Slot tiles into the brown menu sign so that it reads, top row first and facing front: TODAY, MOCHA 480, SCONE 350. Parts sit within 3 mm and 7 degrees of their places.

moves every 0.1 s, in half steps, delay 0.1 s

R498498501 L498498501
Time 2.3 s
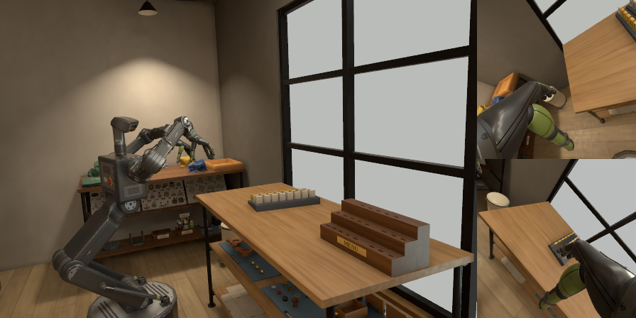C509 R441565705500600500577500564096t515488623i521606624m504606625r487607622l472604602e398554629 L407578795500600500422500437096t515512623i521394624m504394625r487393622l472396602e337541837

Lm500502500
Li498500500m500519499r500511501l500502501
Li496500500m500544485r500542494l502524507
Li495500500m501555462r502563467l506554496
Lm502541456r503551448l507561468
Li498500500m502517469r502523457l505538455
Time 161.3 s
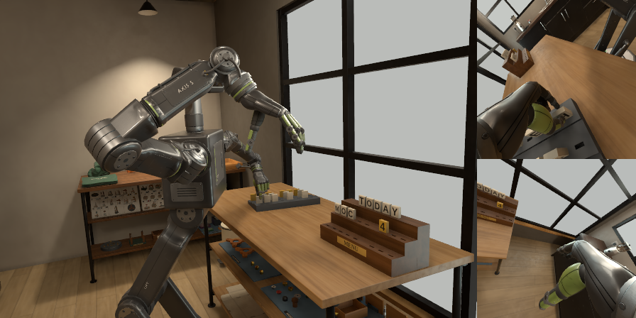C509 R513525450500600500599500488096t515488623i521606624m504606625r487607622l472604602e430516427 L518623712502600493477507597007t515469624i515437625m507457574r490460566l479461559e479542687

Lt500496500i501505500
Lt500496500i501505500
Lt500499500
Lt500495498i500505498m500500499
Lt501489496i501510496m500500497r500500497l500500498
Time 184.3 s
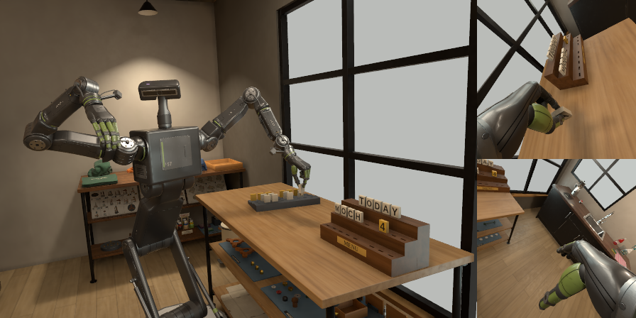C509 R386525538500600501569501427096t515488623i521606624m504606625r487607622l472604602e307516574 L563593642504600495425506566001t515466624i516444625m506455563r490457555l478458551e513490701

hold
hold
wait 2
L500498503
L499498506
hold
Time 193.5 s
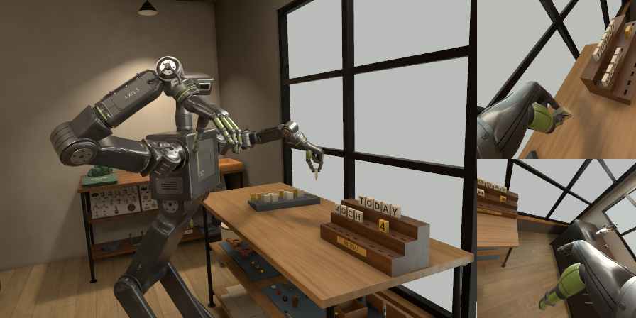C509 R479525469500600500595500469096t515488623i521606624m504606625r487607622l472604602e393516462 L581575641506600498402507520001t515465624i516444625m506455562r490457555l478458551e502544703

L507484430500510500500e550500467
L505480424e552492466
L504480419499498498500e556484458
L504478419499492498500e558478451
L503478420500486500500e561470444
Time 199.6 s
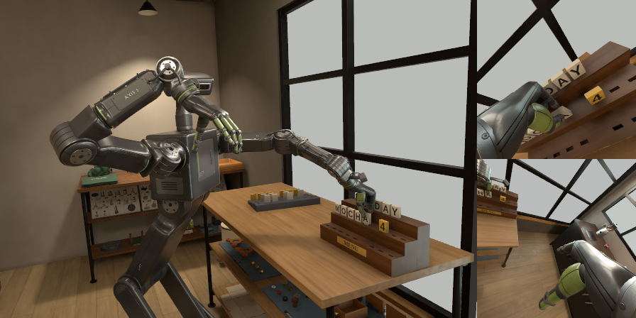C509 R479525469500600500595501469096t515488623i521606624m504606625r487607622l472604602e393516463 L609605561505600501408505461001t515465624i516444626m506455562r490457555l478458551e541539614

hold
hold
L500500503500502500500t501490497i502510497
Lt500497499i500504499
Lt500501500i500499500
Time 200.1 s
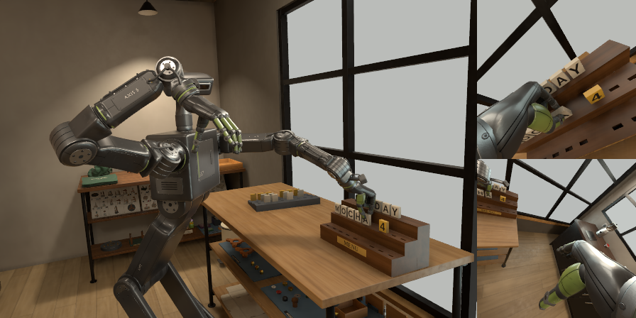C509 R479525469500600500595501469096t515488623i521606624m504606625r487607622l472604602e393516463 L609606561506600501408505462001t515465624i516443626m506455562r490457555l478458551e541539614

Lt500503500i500497500
Lt500504500i500496500
hold
Lt500501500i499497500m500500502r500501502l500501501
L497494502t500503500i499494499m500503504r500504504l501503503
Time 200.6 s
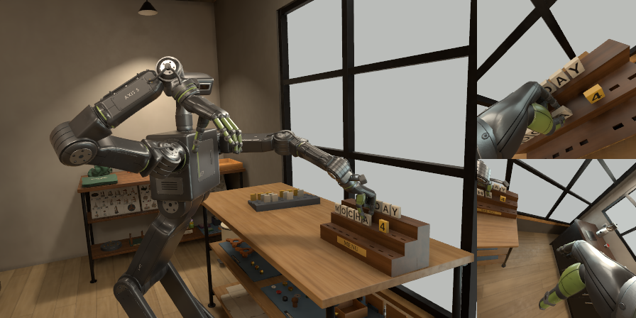C509 R479525469500600500595501469096t515488623i521606624m504606625r487607622l472604602e393516463 L609606562505600501408505462007t515470624i516440626m506455562r490457555l478458551e541539615

L497484502t500507500i499491499m500500505r500501505l501502505
L497472502i500492500m500502505r500501503
L495460504500504500500m500500507r500500506l500500502
L493456508500508500500l500499503
L494468515501512502500m500499504r500500504e502470526
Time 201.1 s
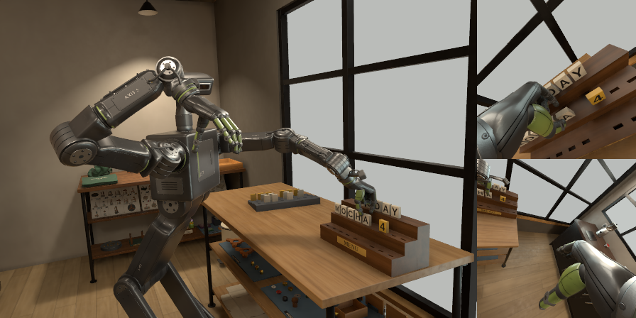C509 R479525468500600500595501469096t515488623i521606624m504606625r487607622l472604602e393516463 L608601562506600501407506463018t515476624i515430625m507457570r490459561l478461556e542536616

L491486524501516502500r500500502l500500503e505476534
L484496532503520500500e506486551
L477500542503522500500e505488564
L471498554503524500500l501500501
L462498569504524502500
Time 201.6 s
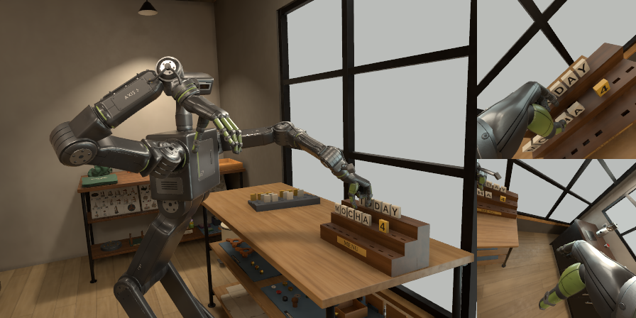C509 R479525469500600501595501469096t515488623i521606624m504606625r487607622l472604602e393516462 L605597568506600502402506479019t515477624i515430625m507456574r490460566l478461559e543530629

L452500583504526502500
L446502595504528502500
L437504610504530502500e460488633
L430504623504530502500e441490642
L425504634503530500500e418506651
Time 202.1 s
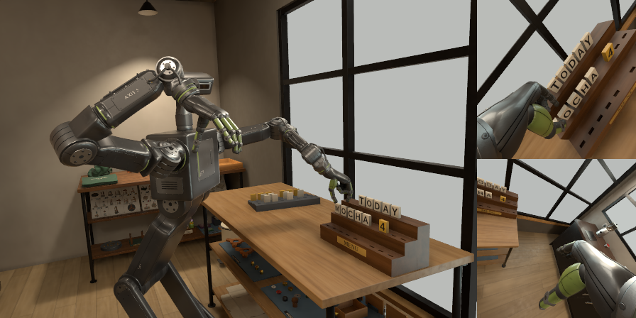C509 R479525469500600501595501469096t515488623i521606624m504606625r487607622l472604602e393516462 L592598593506600505400506505019t515477624i515429625m507456574r490460566l479461560e538527661

L422506639503532500500e396522648
L420506640506532501500e373532640
L422506636506532501500
L424510629503530500500
L425510626502530499500e325568576
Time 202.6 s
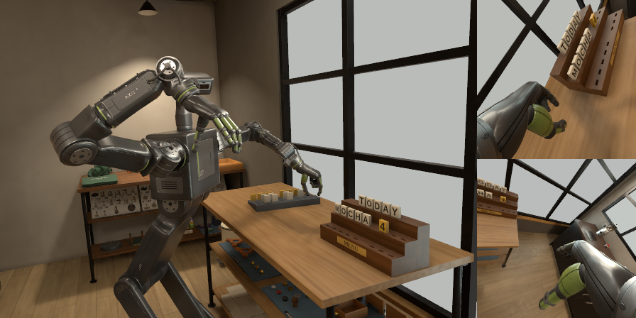C509 R479525469500600500595500469096t515488623i521606624m504606625r487607622l472604602e393516462 L572599630509599507406506535019t515477624i515429625m507456574r490460566l479461560e507534700

L428508624503530498500e332538549
Re502504499 L433508620504526499500e356492525
L439508616504524499500e380470510
Re498494504 L443506610503524498500e394476499
L445508606503524498500e407496492
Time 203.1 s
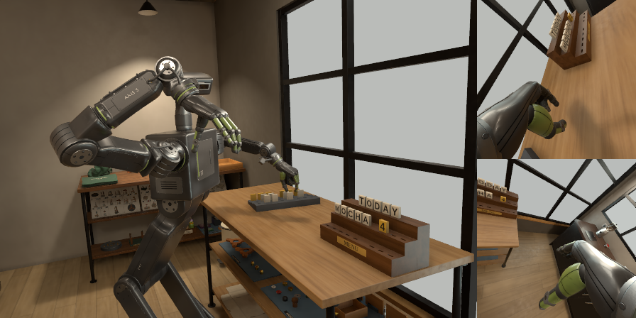C509 R478525469500600500595500469096t515488623i521606624m504606625r487607622l472604602e393517462 L552602664513599506419507558019t515477624i515429625m507456574r490460566l479461560e464540713

L442510609504526499500e416516488
L434510622503530498500
L425514634503532498500
L425516634502532496500
L430518627502532496500
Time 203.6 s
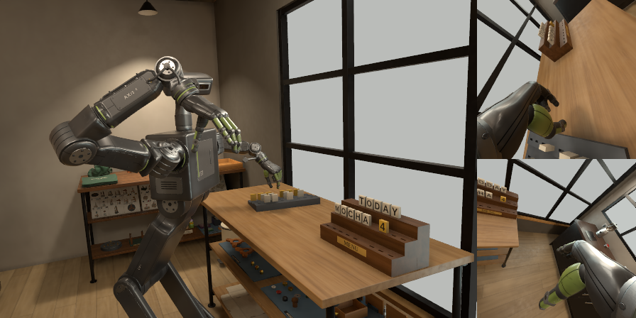C509 R479525469500600500595500469096t515488623i521606624m504606625r487607622l472604602e393516462 L535605698517598506436507576019t515477624i515429625m507456574r490460566l479461560e441544709

L438518614503530498500
L444518602504528499500
L453518588504528499500
L461520574503526498500e539516508
L468520561502524499500e543512508
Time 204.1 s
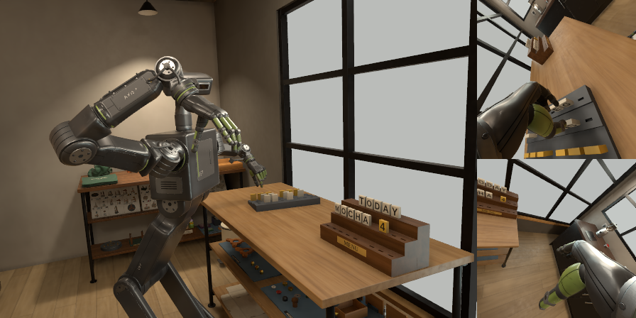C509 R479525469500600500595500469096t515488623i521606624m504606625r487607622l472604602e393516462 L518610728523597502459508591019t515477624i515429626m507456574r490460566l479461560e442551708

L476520548503522500500e547508510
L484520535503520500500
L490522523503516500500
L494524515503510500500
L496524511
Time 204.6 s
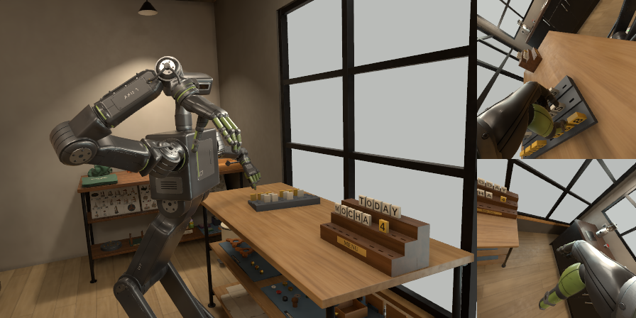C509 R479525469500600500595500469096t515488623i521606624m504606625r487607622l472604602e393516462 L511616741525597498477508597019t515477624i515429625m507456574r490460566l479461560e453554710

L498516504501502502500
hold
hold
hold
hold
hold
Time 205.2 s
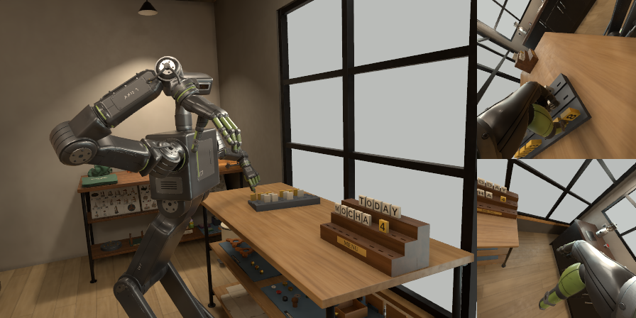C509 R478525469500600500595500469096t515488623i521606624m504606625r487607622l472604602e393516462 L510620742525597498479507598019t515477624i515429625m507456574r490460566l479461560e456556710

L504498495
hold
hold
hold
L503512498t500496500i500505500
L503524498502500499500
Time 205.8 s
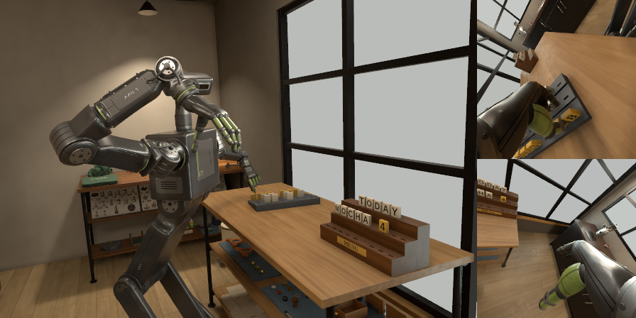C509 R478525469500600500595500469096t515488623i521606624m504606625r487607622l472604602e393516462 L511620742525597498479507598019t515477624i515430626m507456574r490460566l479461560e456556710

L503526498t500496500i500505500
L500524497t500497500i500505500
L502516499t500497500i500505500
L502508499t500497500i500506500
L500504497t500496500i501506500
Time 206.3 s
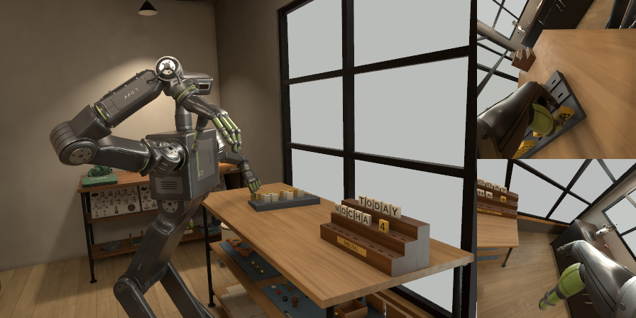C509 R479525469500600500595500469096t515488623i521606624m504606625r487607622l472604602e393516462 L511627742526597499479507598009t515471624i516438626m507456574r490460566l479461560e458559710

Li501506500
Lt500496500i501506500
L502498499t499496500i500506500
Lt500497499i500504498
Lt501492498i502509496m500500498r500500498l500500498
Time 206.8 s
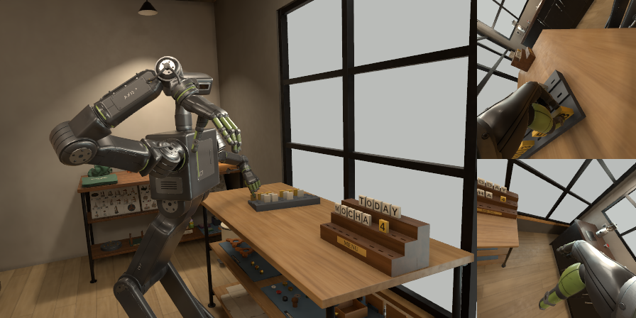C509 R478525469500600500595500469096t515488623i521606624m504606625r487607622l472604602e393516462 L511627742526597499479507598003t515468625i516444627m507456574r490460566l479461560e458559710

Lt502487496i503514494m500500497r500500497
Lt501486495m500500497l501500497
L502496499t501486495i502514494m500500497r500500497
L500480497i501515494m500500497r500500497l501500498
L500462497501498502500t501487496m500500497r500500497l500500498
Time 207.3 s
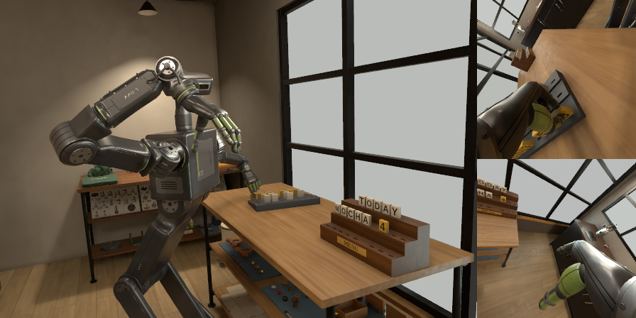C509 R479525469500600500595500469096t515488623i521606624m504606625r487607622l472604602e393516462 L511627742525597499479507598001t515467624i517445625m507456570r490460562l479461557e458559710

L504442492501490502500m500500497r500500497l500500498
L511428484500482500500
L525424466500476500500t502486496m500500497r500499497l500499498e441466494
L540428447500470500500
L557432430500466500500m500500497l500499498
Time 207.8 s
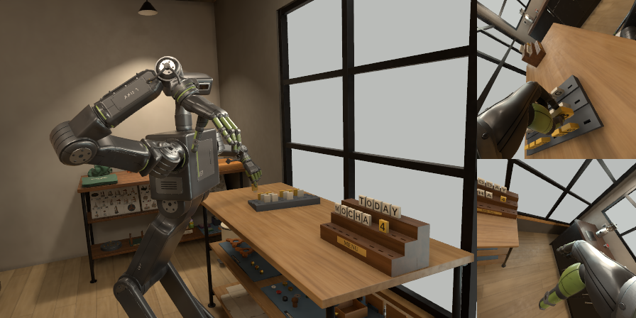C509 R478525469500600500595500469096t515488623i521606624m504606625r487607622l472604602e393516462 L515610737525597503464506593001t515467624i516445625m507456565r490459558l479460553e447552710

L568438417499462498500
L573444410499460498500m500499498r499499499l500499498
L574448409500460500500
L574454409500458500500
L574460409499458498500r500499499
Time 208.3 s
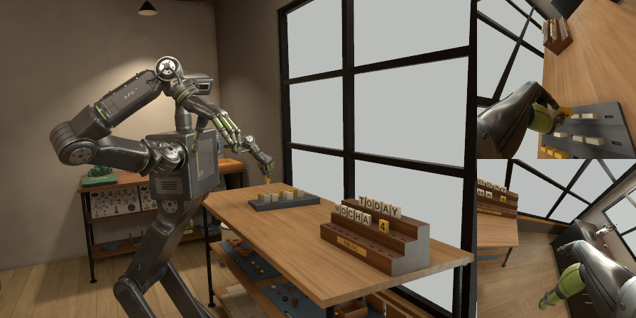C509 R479525469500600500595500469096t515488623i521606624m504606625r487607622l472604602e393516462 L533594714521597513433505574002t515467624i516445625m507455563r490458557l478459551e438544708

L574464412499460498500
L572470413500462500500e552450513
L571476412499464498500
L572480413499466498500
L564486422500470500500
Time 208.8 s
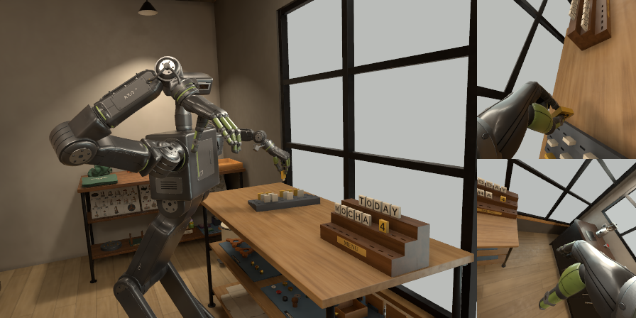C509 R479525469500600500595500469096t515488623i521606624m504606625r487607622l472604602e393516462 L552585690516597519411506546002t515467624i516445625m507455563r490458556l478458551e449530711

L555490436500474500500
L538494457499482498500
L522496476499492498500
L509498488
hold
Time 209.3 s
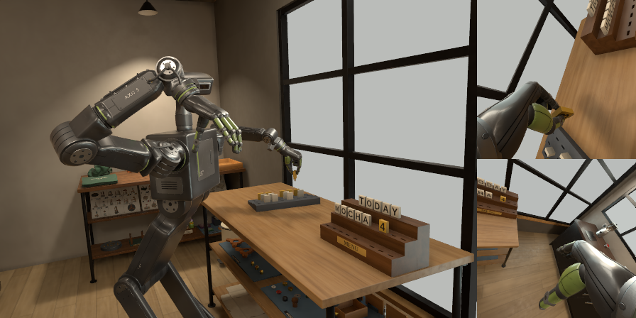C509 R479525469500600500595500469096t515488623i521606624m504606625r487607622l472604602e393516462 L563584677513597521405506530002t515467624i516445625m507455563r490458556l478458551e467531712

hold
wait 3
L500500500
L498500501
hold
hold
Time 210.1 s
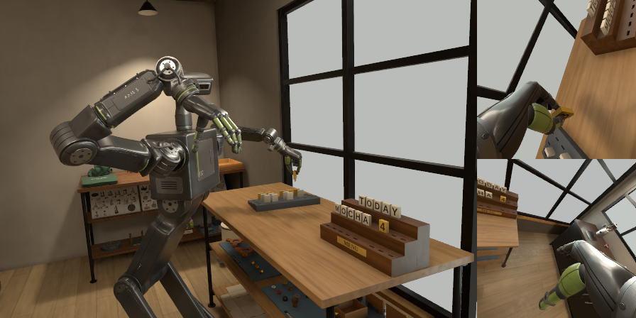C509 R479525469500600500595500469096t515488623i521606624m504606625r487607622l472604602e393516462 L562584677513597521405506531002t515467624i516445625m507455563r490458556l478458551e468531712

hold
B501499497
B505496485
Lt503485495i503513495r500499500 B510493468
B514489453
B517486442
